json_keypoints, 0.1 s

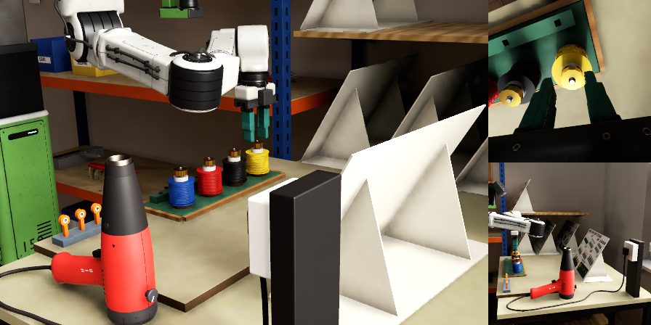R 583 260 129, 0 0 -100, 15 99 0, 37. Base. Camera 1458 -906 484, -59 76 -28, 79 61 -3
{"arm": {"points": [583.0, 259.3, 248.9, 578.7, 231.2, 128.9, 587.2, 287.9, 129.0]}, "base": [0.0, 0.0, 0.000]}

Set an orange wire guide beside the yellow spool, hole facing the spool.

{"arm": {"points": [589.8, 243.2, 269.6, 587.8, 214.8, 149.5, 591.8, 272.1, 149.6]}, "base": [0.1, 0.0, 0.000]}
